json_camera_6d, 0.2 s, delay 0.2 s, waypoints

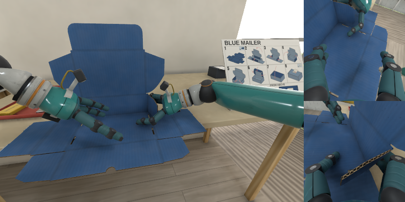R -37 40 456, -91 30 29, 4 -64 77, 76, tips 0 -45 145, 12 50 146, -12 45 147. L -118 55 340, 66 44 61, 52 32 -79, 126, tips 0 75 145, 12 -74 147, -12 -74 146. Base. Head -11 26. Camera 1061, 0 -90 -44
{"right": {"position": [-0.037, 0.040, 0.456], "rotation": [-0.418, -0.710, -0.566, 0.037, -0.636, 0.771], "gripper": 0.076, "thumb": [0.000, -0.045, 0.145], "index": [0.012, 0.050, 0.146], "middle": [-0.012, 0.045, 0.147]}, "left": {"position": [-0.118, 0.055, 0.340], "rotation": [0.545, -0.838, 0.021, 0.523, 0.320, -0.790], "gripper": 0.126, "thumb": [0.000, 0.075, 0.145], "index": [0.012, -0.074, 0.147], "middle": [-0.012, -0.074, 0.146]}, "base": [0.000, 0.000, 0.000], "head": [-0.191, 0.454]}

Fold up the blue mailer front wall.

{"right": {"position": [-0.038, 0.058, 0.462], "rotation": [-0.448, -0.684, -0.576, 0.042, -0.660, 0.750], "gripper": 0.077, "thumb": [0.000, -0.048, 0.146], "index": [0.012, 0.047, 0.147], "middle": [-0.012, 0.046, 0.147]}, "left": {"position": [-0.081, 0.086, 0.279], "rotation": [0.472, -0.880, -0.059, 0.543, 0.342, -0.767], "gripper": 0.106, "thumb": [0.000, 0.062, 0.146], "index": [0.012, -0.064, 0.147], "middle": [-0.012, -0.063, 0.147]}, "base": [0.001, 0.000, 0.000], "head": [-0.192, 0.454]}
